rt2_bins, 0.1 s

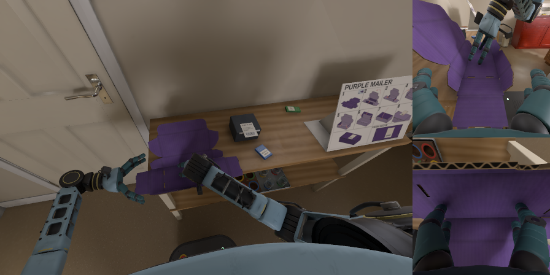R 424 -29 823, 47 0 -88, 1 100 1, 112, tips 17 -67 131, 19 66 131, -19 66 131, -19 -66 131. L 405 168 856, 0 -97 -24, -100 0 -3, 112, tips 19 85 119, 19 -85 119, -19 -85 119, -19 85 119. Base. Head -12 53. Camera 122 -13 1424, 59 -12 -80, -20 -98 0

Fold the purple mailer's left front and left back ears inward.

0 128 128 128 128 128 128 0 128 128 128 128 128 128 128 128 128 128 128 128 128 127 127 128 128 128 0 128 128 128 128 128 128 128 128 128 128 128 128 128 128 128 128 128
